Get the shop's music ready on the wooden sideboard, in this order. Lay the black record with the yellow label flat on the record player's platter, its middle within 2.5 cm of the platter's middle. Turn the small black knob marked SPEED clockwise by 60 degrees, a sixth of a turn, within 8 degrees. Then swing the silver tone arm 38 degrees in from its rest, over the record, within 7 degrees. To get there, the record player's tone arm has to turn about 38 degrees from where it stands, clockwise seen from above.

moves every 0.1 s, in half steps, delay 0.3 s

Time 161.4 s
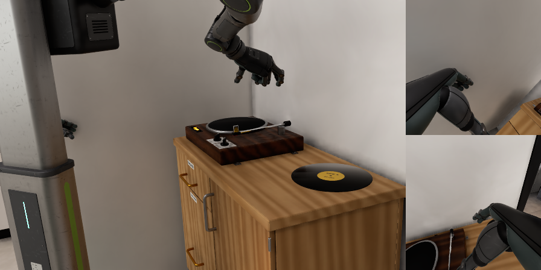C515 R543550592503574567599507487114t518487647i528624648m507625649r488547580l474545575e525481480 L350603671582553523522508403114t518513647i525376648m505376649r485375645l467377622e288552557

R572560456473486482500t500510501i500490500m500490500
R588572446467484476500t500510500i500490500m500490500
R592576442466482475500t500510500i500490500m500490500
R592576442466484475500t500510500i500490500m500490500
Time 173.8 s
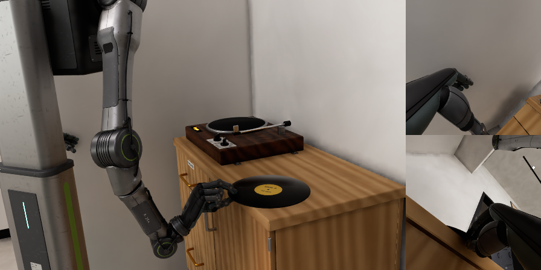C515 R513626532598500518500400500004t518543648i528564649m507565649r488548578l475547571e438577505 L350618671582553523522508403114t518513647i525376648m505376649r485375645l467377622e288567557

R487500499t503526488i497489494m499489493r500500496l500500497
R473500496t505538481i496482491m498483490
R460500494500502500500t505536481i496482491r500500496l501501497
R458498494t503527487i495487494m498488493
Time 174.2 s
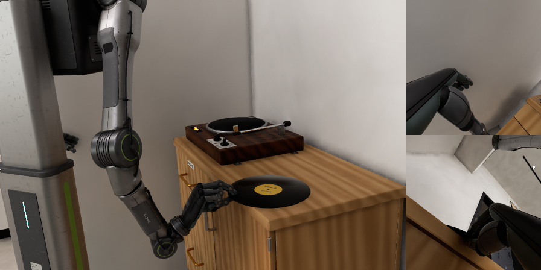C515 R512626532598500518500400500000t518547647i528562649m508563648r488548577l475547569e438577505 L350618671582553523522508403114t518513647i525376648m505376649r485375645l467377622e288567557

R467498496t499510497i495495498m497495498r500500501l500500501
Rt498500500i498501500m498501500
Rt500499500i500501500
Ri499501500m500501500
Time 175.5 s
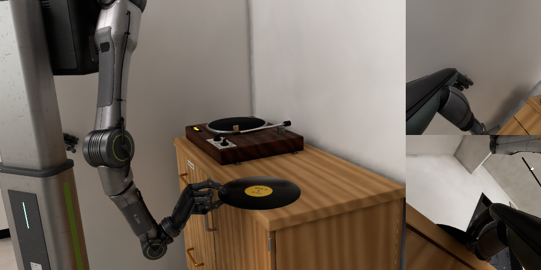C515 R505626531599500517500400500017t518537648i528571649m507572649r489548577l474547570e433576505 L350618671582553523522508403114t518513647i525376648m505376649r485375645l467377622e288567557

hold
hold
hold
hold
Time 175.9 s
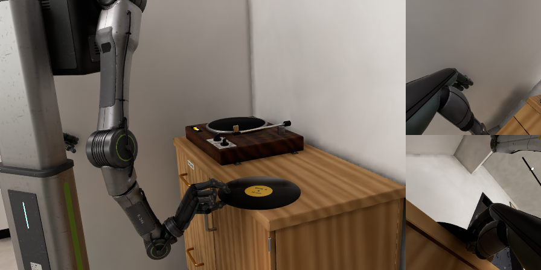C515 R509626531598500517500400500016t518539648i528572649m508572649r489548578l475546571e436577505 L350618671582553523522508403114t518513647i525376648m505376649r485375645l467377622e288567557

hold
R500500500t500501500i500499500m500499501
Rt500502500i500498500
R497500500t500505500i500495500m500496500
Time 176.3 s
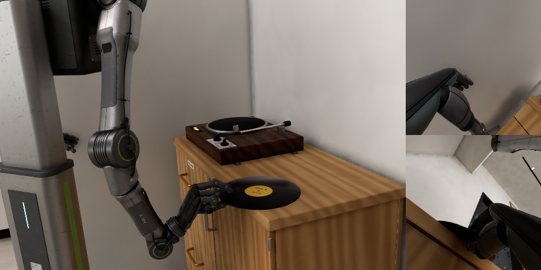C515 R510627531598500517500400500015t518539648i528572649m508572649r489548578l475546571e436577505 L350618671582553523522508403114t518513647i525376648m505376649r485375645l467377622e288567557

Rt500505500i500494500m500494500
R499500501t500505500i500494500m500494500
Rt500505500i500494500m500494500
Rt500505500i500495500m500494500
R501496501t500508497i499496498m500496498
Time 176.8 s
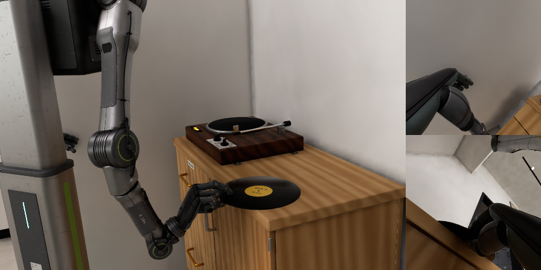C515 R509627531599500517500400500003t518545648i528565650m508565650r489548578l475546571e436577505 L350618671582553523522508403114t518513647i525376648m505376649r485375645l467377622e288567557

R500472500t502523490i497489495m499490494r500500497l500501498
R500442500t505537481i495483491m498484489l501500497
R500410500t505539479i495482491m498483489r500500496l501500497
R500390503t505539480i496480491m497481489r500500497l501500497
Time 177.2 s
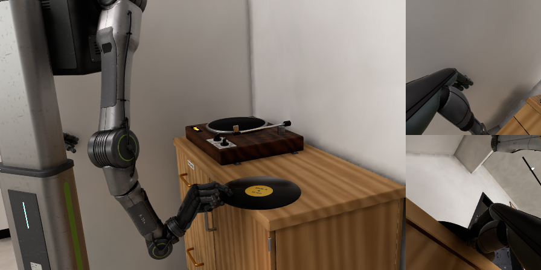C515 R510625531599500517500400500000t518547648i528563649m508563649r489548576l475547569e436576505 L350618671582553523522508403114t518513647i525376648m505376649r485375645l467377622e288567557

R509378514t505538480i499479490r499500497l500500497
R523374528i499478489r499500497l500500497
R537374545r500501497l500501497
R548380556t504537481i495479490m498480488r500501497l500501497
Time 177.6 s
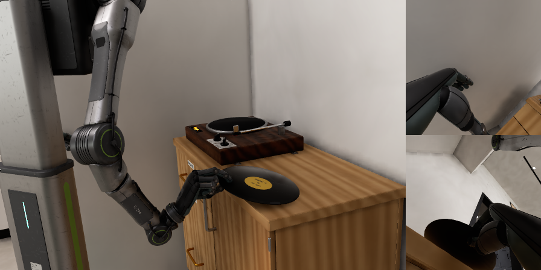C515 R510608532599501517501400500000t519549647i526564649m508563649r488548572l475547565e427567491 L350618671582552523522508403114t518513647i525376648m505376649r485375645l467377622e288567557

R541406549i493482492r500501497
R526442534m498478486l500501498
R510474516500498497500r500501498
hold
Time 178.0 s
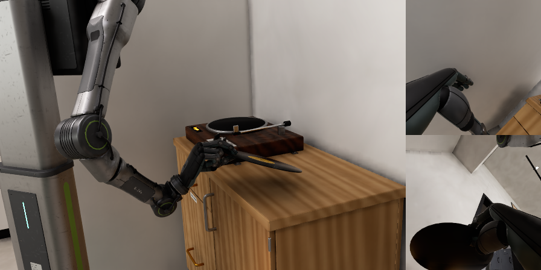C515 R517591540599501517501400500000t517549647i533561649m507564650r488549569l474548562e425561484 L350618671582553523522508403114t518513647i525376648m505376649r485375645l467377622e288567557

Rt506538480r499502499l500501499
hold
R501492513501498499500t507538480i491482491
R502468549504492504500
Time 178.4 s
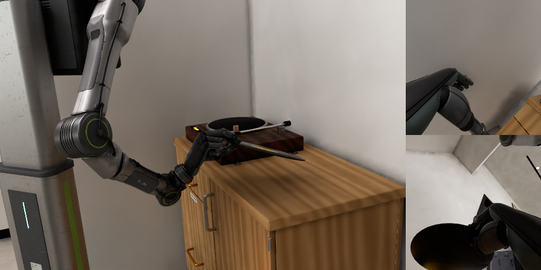C515 R518589541598500517500400500000t517549647i532561649m507564650r488550567l474549561e425561483 L350618671582553523522508403114t518513647i525376648m505376649r485375645l467377622e288567557

R502444586506488508500
R503426613504482513500
R502422623501478513500
R502424629499474510500i492480490
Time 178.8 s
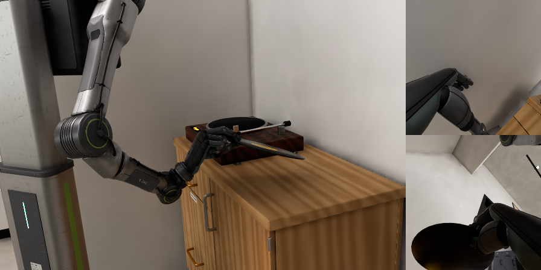C515 R518584549598503521503400498000t517549647i530562649m507564650r488551567l474550560e424561484 L350618671582553523522508403114t518513647i525376648m505376649r485375645l467377622e288567557

R502432632497472508500
R503442636494470509500
R505452640494468509500
R505466643493466507500t508537481i491480490m499477486
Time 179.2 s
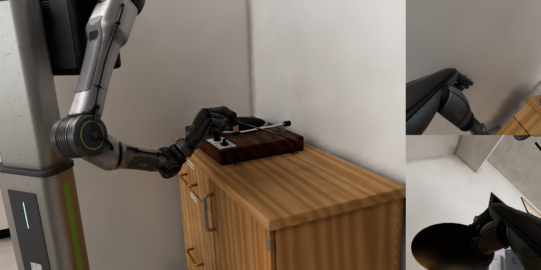C515 R518574567594509532509400499000t517549647i532561649m507564650r488551567l474550560e421563487 L350618671582553523522508403114t518513647i525376648m505376649r485375645l467377622e288567557

R505476646493466507500
R505486646492464506500
R505492648492464506500
R506494647490464504500
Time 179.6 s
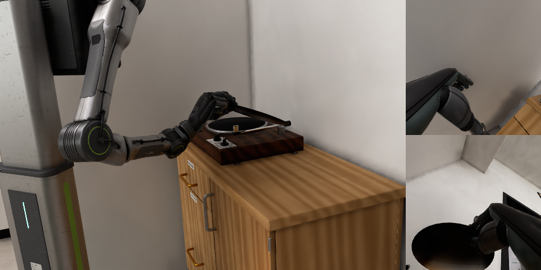C515 R519568593586515548514401505000t517549647i527563649m506564650r488551567l474550560e425569494 L350618671582553523522508403114t518513647i525376648m505376649r485375645l467377622e288567557

R506496647492464503500
R506496647490464501500
R506498647490464501500
R508498648490464504500
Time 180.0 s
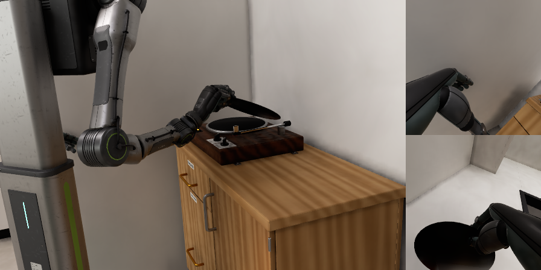C515 R519568614577519561515402512000t517549647i527563649m506564650r488551567l474550560e433576504 L350618671582553523522508403114t518513647i525376648m505376649r485375645l467377622e288567557

R508498648490466504500
R508496648492468506500
R506498644493470507500
R505508634493472510500
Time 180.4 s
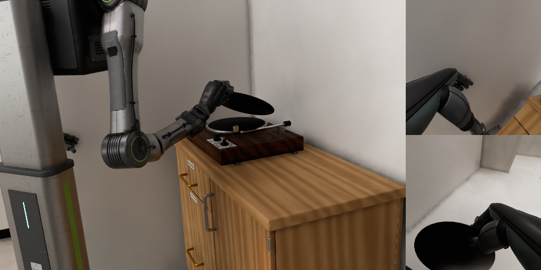C515 R520568638564524573514403520000t517549647i527563649m506564650r488551567l474550560e446582518 L350618671582553523522508403114t518513647i525376648m505376649r485375645l467377622e288567557

R502522612492476511500
R497542568490486513500
R492558523489494511500
R486570489486498511500
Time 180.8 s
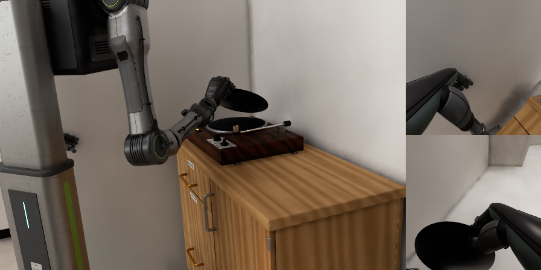C515 R520570662549531581515405527000t517549647i527563649m506564650r488551567l474550560e456585533 L350618672582553523522508403114t518513647i525376648m505376649r485375645l467377622e288567557

R482574473483498511500t510537481m499477485
R482578468480498511500
R483576469480498511500t506525489i497485493m499486491
R486568475476494507500t500507498i499496499m499497499
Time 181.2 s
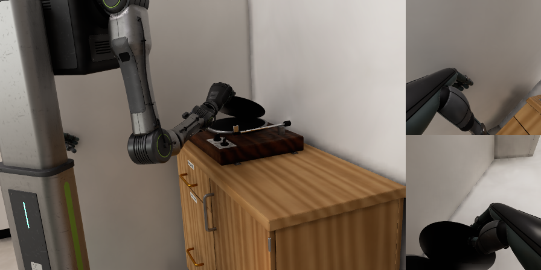C515 R518580662546539580519408534000t517549647i527563649m507563649r488551567l474550560e454586534 L350618671582553523522508403114t518513647i525376648m505376649r485375645l467377622e288567557

R489554483475488506500t499501499i500501500m501502501
R494536489473486504500t500501499m501502501
R500522494473486504500i500501500m500502501
R503516497475488506500t500502499i500501500m500502500
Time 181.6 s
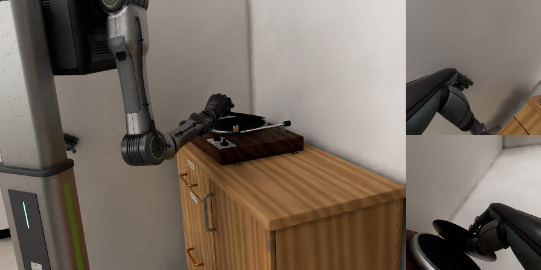C515 R515592658542550575522414545000t517545648i527563649m506562649r488551567l474550560e452585530 L350618671582553523522508403114t518513647i525376648m505376649r485375645l467377622e288567557

R501512501473492510500t500500499i500504500m500504500
R503512503469498514500t500495500i500509500m501509500r500499502l501498504
R501514504468506521500t501491500i500513499m502513500r500498508
R501516504466516526500t501486500i501512499m501511500l501498507
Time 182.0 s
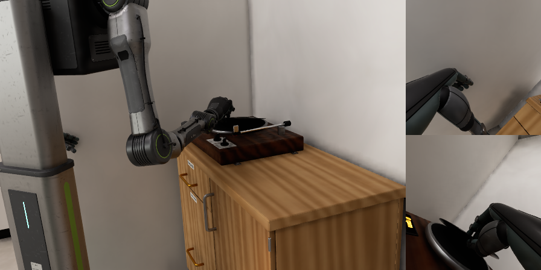C515 R515596658534564569522423560007t517543647i527568650m506567649r488551567l474549561e457584528 L350618671582553523522508403114t518513647i525376648m505376649r485375645l467377622e288567557

R500516500472524526500t501485500i501508500m501508500r500499503
R493510487482520518500t501488499m500504500r500500502l500499504
R487508476r500500502
R483510469l501500502
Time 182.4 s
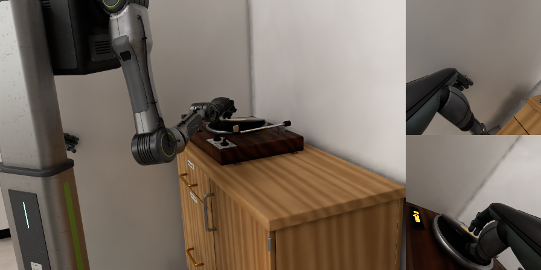C515 R515599658530577556534437570034t518529648i528581649m507580649r488548574l474547568e459585532 L350618671582553523522508403114t518513647i525376648m505376649r485375645l467377622e288567557

R484514470t500499501r500500502
R486514475t500504501r500500502
R489516480t500507501l500500501
R493510487
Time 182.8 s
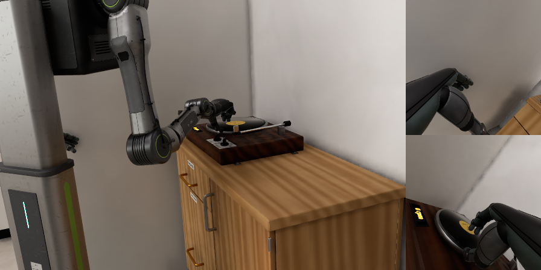C515 R513601654529581551540441570042t518522647i528582649m507582649r488548577l475546570e454585530 L350618671582553523522508403114t518513647i525376648m505376649r485375645l467377622e288567557

R496506493
hold
Rt499501500r500499501
hold
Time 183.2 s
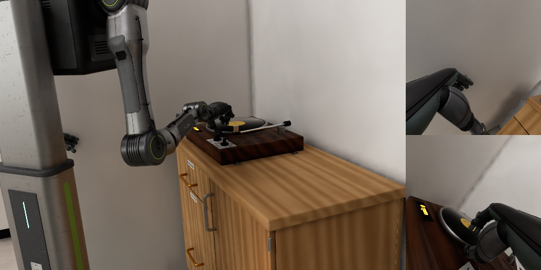C515 R512603651530581551540441570035t519529648i528582649m507582649r488548578l474546571e452585528 L350618671582553523522508403114t518513647i525376648m505376649r485375645l467377622e288567557

hold
hold
R499498499
hold
R497498497
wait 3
R499468493496486496500
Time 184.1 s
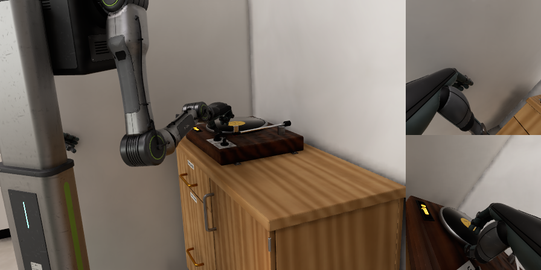C515 R511603651529581551540441570035t518530648i528582649m507582649r488547579l474546571e451585528 L350618671582553523522508403114t518513647i525376648m505376649r485375645l467377622e288567557

R497440486491472489500t500502500i500498500m500498500
R497430477487460484500t500501500i500499500m500499500
R497442472487456484500t501506499i500497499m500497499r500500499l501500499
R498462470487454484500t500501500i500498500m500498500r500501500l501500500
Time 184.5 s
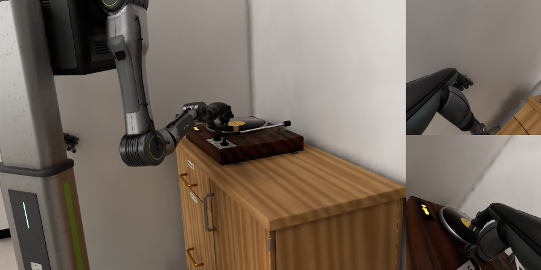C515 R511601651529581551537441572034t518530648i528582649m507582649r488547579l474546571e455584526 L350618672582553523522508403114t518513647i525376648m505376649r485375645l467377622e288567557

R500478469487452484500t500502500i500499500m500499500
R501488467487452484500t500508498i499496499m500496499r500500498l500500498
R503492466487452484500t500499500i500500501m501500500r500499500l499500500
R504496465487454484500t500505499i500497500m500497499r500500499l500500499
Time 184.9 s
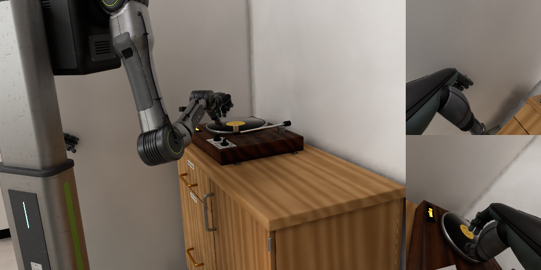C515 R511593646524582552514444582028t518533648i528579649m507579649r488548579l475546571e472579518 L350618671582553523522508403114t518513647i525376648m505376649r485375645l467377622e288567557

R504496465487454484500t500497501i501501500m500501500r500500501l501500501
R504496465487454484500t500498501m500500501l501500501
R504496465487452484500i500501500m500501501
R504498465486452483500
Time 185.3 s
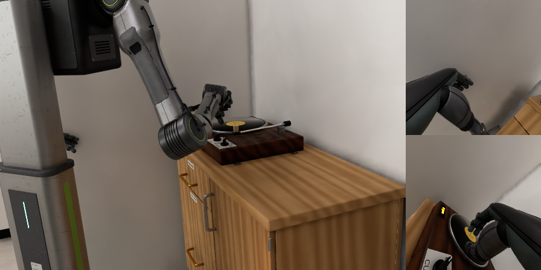C515 R511592641519584551487450586022t518537647i528577649m508577648r488548578l474546570e487570511 L350618671582553523522508403114t518513647i525376648m505376649r485375645l467377622e288567557

R504496465486454483500
R503496466486454483500
R501496465487454484500
R501496465487454484500
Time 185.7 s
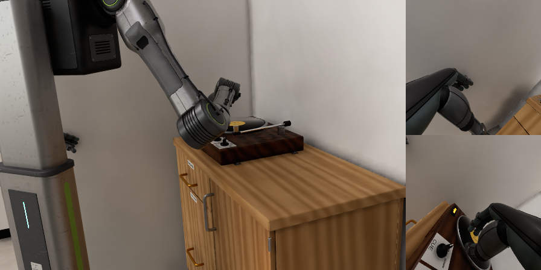C515 R511592635513586549458460582026t518534648i528578649m508578649r488548579l475546571e500562507 L350618671582553523522508403114t518513647i525376648m505376649r485375645l467377622e288567557

R501496465487454484500
R503496466484454484500
R503496466484454484500
R503496466484454484500
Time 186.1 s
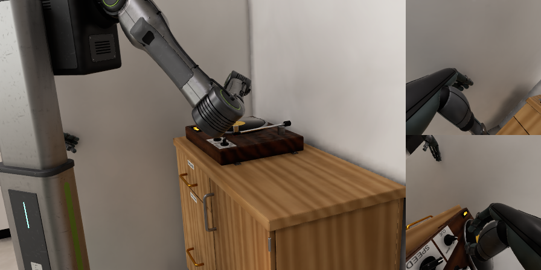C515 R511591630510588546438469572026t518534648i528578649m508578649r488548579l475546571e509555507 L350618671582553523522508403114t518513647i525376648m505376649r485375645l467377622e288567557

R501498465486454483500
R503496466486454483500
R501496465486454483500
R501496467486454483500
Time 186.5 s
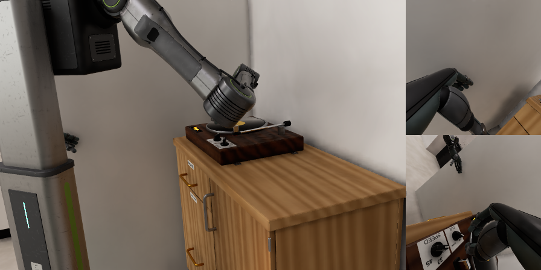C515 R512591623507591541417482554026t518534648i528578649m508578649r488548579l475546571e516550509 L350618671582553523522508403114t518513647i525376648m505376649r485375645l467377622e288567557

R500500469484454484500
R500510472486460486500
R500524475489468489500
R500546483493480493500
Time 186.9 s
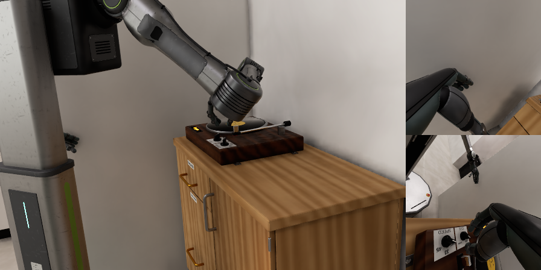C515 R512591618506593537406492535026t518534648i528578649m508578649r488548579l475546571e520548513 L350618671582553523522508403114t518513647i525376648m505376649r485375645l467377622e288567557

R499562490
R497568497
R497564500
R497544500
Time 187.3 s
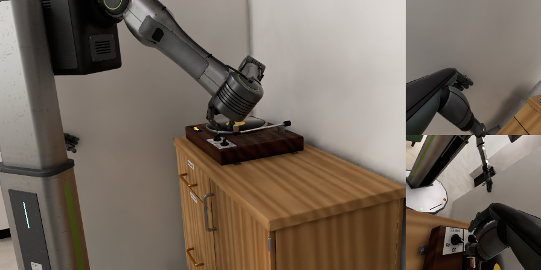C515 R513596614506594533402499518026t518534648i528578649m508578649r488548579l475546571e518552517 L350618671582553523522508403114t518513647i525376648m505376649r485375645l467377622e288567557

hold
hold
Rt500502500i500499500m500498500
Rt500505500i500496500m500495500
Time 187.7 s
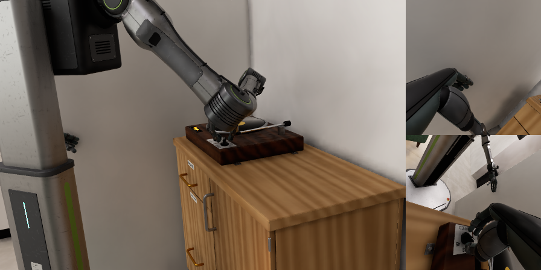C515 R513605614505594532402500517026t518534648i528578649m508578649r488548579l475546571e513557518 L350618671582553523522508403114t518513647i525376648m505376649r485375645l467377622e288567557

Rt500505500m500495500
Rt500505500i500496500m500495500
Rt500504500i500496500m500495500
Rt500504500i500496500m500495500
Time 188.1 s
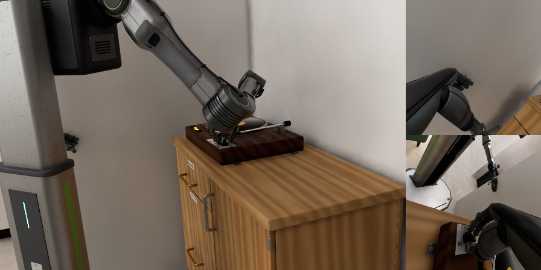C515 R513606614506595532402500518018t518538648i528574649m507573649r488548579l475546571e513557518 L350618671582553523522508403114t518513647i525376648m505376649r485375645l467377622e288567557

Rt500505500i500495500m500495500
Rt500505500i500495500m500500499
Rt499500500i500495500
Rt500502499i500498499m500497499
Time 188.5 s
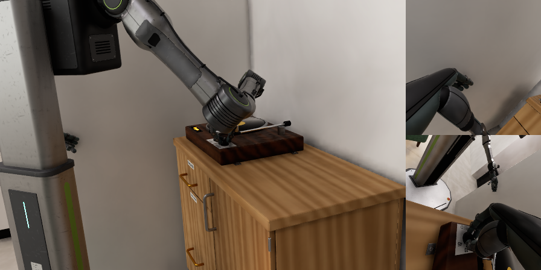C515 R512606614506595532402500518010t518543648i528571649m508569650r488548579l475546571e513557518 L350618671582553523522508403114t518513647i525376648m505376649r485375645l467377622e288567557

Rt500510497i499495498m500493499r500501498l500500499
Rt501518494i498492497m499490497r500500496l500500497
R500500500499502499500t502522492i498489496m499489495l501500497
R500500500499514499500t502521492r500500496l501501497
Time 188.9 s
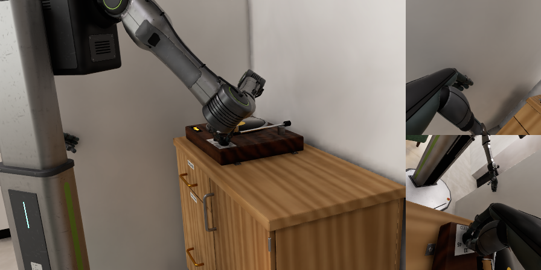C515 R512606614505594532402500518007t518544648i529569650m508568650r488548578l475546571e513557518 L350618671582553523522508403114t518513647i525376648m505376649r485375645l467377622e288567557

R497500500497528500500i498488496r500500497l501501497
R497500500497540500500r500500497l501501497
R497500500497546500500r500501497l500501497
R497500500497548500500
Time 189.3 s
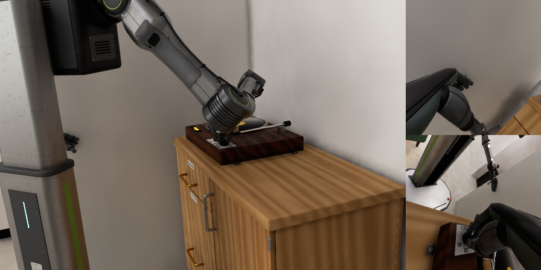C515 R512606614507595531403500523005t518545648i529569650m508567649r488548573l475547566e512557517 L350618671582553523522508403114t518513647i525376648m505376649r485375645l467377622e288567557

R497500500497548500500r500501497l500500497
R497500503497548503500
R497500503499548501500r499501497l500501498
R497500503500548500500
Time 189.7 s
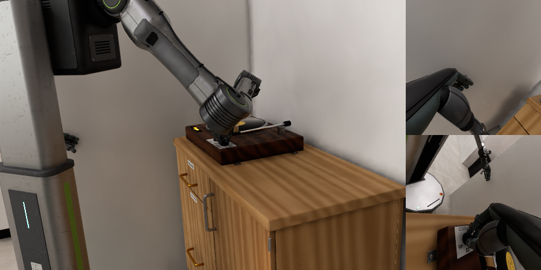C515 R512606614513595527410500544005t518545648i529569650m508567649r489549570l475548564e510557512 L350618671582553523522508403114t518513647i525376648m505376649r485375645l467377622e288567557

R496500501500548497500
R496500501501548496500r500502499l500501499
R496500501501550496500
R496500501504548496500
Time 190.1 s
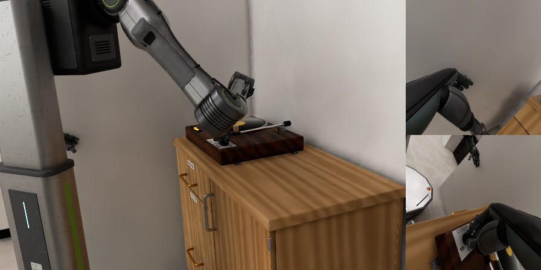C515 R512606615518596522425499566005t518545648i529569650m508567649r488549567l474549561e506558507 L350618671582553523522508403114t518513647i525376648m505376649r485375645l467377622e288567557

R496500501504548496500
R497500503503548494500
R497500503501546496500t502516495i498492497m499492497
R499500501500534497500t500505499i499497499m500497499
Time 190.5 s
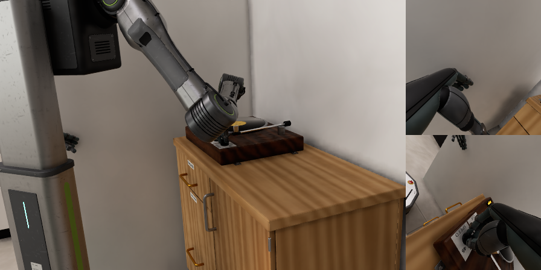C515 R512606615525595517445500584005t518544648i529568650m508567649r488551566l474550560e499561504 L350618671582553523522508403114t518513647i525376648m505376649r485375645l467377622e288567557

Rt499500500i500501500m500501500
Rt500499500
Rm500501499
Rt500499499i500502500
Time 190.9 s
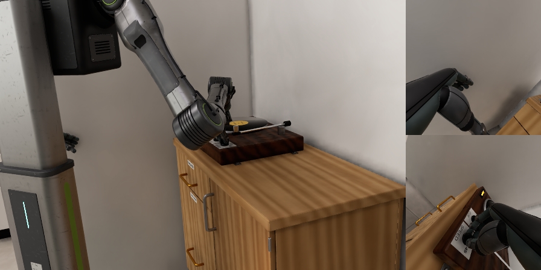C515 R512606615530595512466499594007t518543649i529569650m508567650r488551566l474550560e492565504 L350618671582553523522508403114t518513647i525376648m505376649r485375645l467377622e288567557

Rt500497499i500504500m500503500
Rt500493500i500508500m500507500r500498503l501498502
Rt500495500i500508500m500506500r500499505l500499504
Ri500503500m500503500r500496505l501498507
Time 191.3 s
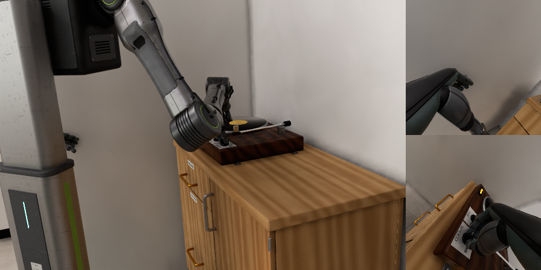C515 R512606615530595511467500594010t518542648i529570649m508569649r488551566l474550560e491565504 L350618671582553523522508403114t518513647i525376648m505376649r485375645l467377622e288567557

R497494500t500499500i500499500r500499507
R499468501t500497500i499500500m500502500l500500503
R504436504i500501500r500501504l500500502
R523416517m500502500l500500502
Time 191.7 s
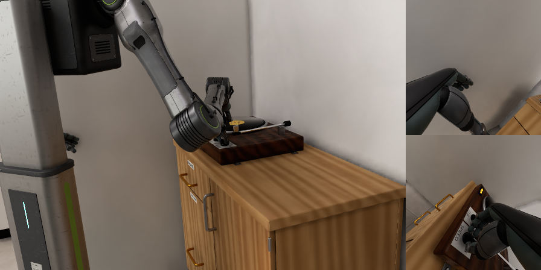C515 R512606615530595511467500594022t518537648i529577649m508575649r488548572l474548566e491565504 L350618671582553523522508403114t518513647i525376648m505376649r485375645l467377622e288567557

R544412532499498504500r500500502
R561426544l501500501
R565444548497498506500l501499501
R548464537
